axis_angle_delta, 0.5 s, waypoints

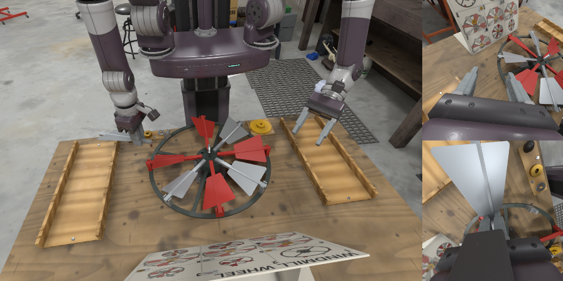R 313 -276 140, 0 -1 -100, -93 36 0, 11. L 439 231 197, 50 -60 -62, -77 -64 0, 62. Base. Camera 876 -111 672, -70 9 -71, 15 99 -2

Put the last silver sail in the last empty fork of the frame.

right position: 0.1 16.9 -1.0; rotation: 0.03 0.00 -1.00 22.7; gripper: 0.0
left position: 0.0 0.1 0.0; rotation: -0.97 0.19 -0.14 0.2
base: 0.0 0.0 0.0
